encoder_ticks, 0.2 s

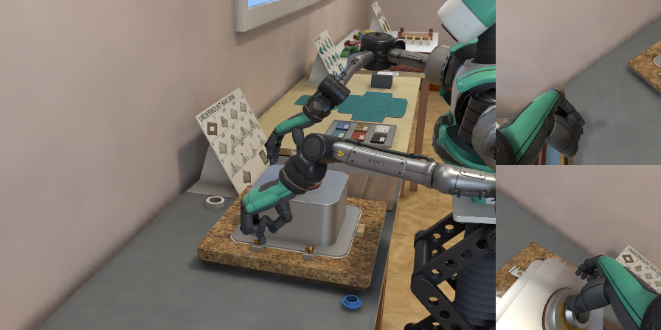R joints 102 30 -100 114 54 -80 94, 480 -5 1001, 2 3 -100, 100 -6 2, 46, tips 19 22 124, 21 83 125, 4 83 126, -13 84 122, -28 86 109. L joints 105 103 -102 124 69 -57 32, 423 417 1001, 0 0 -100, -100 -9 0, 0, tips 22 -44 81, 17 -48 125, 6 -43 75, -10 -40 66, -22 -38 60. Torso joints 289. Base. Camera 168 1330 1513, 28 -89 -36, -95 -30 0
3204,2388,914,3343,2665,1136,3112,46,19,22,124,21,83,125,4,83,126,-13,84,122,-28,86,109,3244,3218,891,3458,2830,1398,2411,0,22,-44,81,17,-48,125,6,-43,75,-10,-40,66,-22,-38,60,289,0,0,2048

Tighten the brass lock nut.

3205,2399,913,3360,2669,1136,3103,78,5,-7,120,21,90,125,4,90,126,-13,90,122,-28,90,108,3246,3223,893,3466,2828,1394,2414,0,21,-44,81,17,-48,125,6,-43,74,-10,-40,66,-23,-38,60,289,0,0,2048
